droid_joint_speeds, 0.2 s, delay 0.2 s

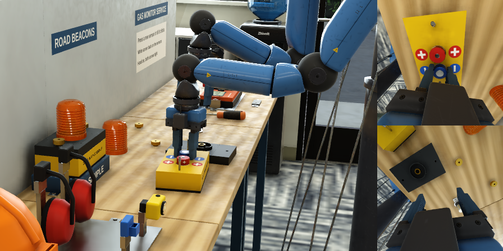R joints 10 -7 126 0 -114 -47, 381 -271 1002, 8 -1 -100, 59 -81 6, 81. L joints -31 22 73 0 -95 76, 495 -39 914, 0 0 -100, 71 -71 0, 32. Torso joints 807. Base. Camera 1061 1412 1426, -35 -90 -27, -93 36 3

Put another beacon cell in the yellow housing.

[0.00, 0.00, 0.00, 0.00, 0.00, 0.00, 0.14, 0.00, 0.00, 0.00, 0.00, 0.00, 0.00, 0.54, 0.000, 0.000, 0.000, 0.00]
